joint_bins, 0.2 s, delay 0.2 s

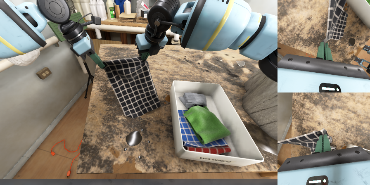R joints 128 18 -90 80 -97 72 -139, 636 -26 239, 46 21 -87, 41 -91 0, 2. L joints 122 39 -79 87 102 -84 -20, 578 160 235, 13 -36 -93, -94 -35 0, 2. Torso joints 423. Base. Head 0 47. Camera 185 0 481, 68 0 -73, 0 -100 0

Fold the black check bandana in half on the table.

134 131 132 133 136 137 129 2 134 129 129 135 133 124 136 0 129 128 128 128 128 128
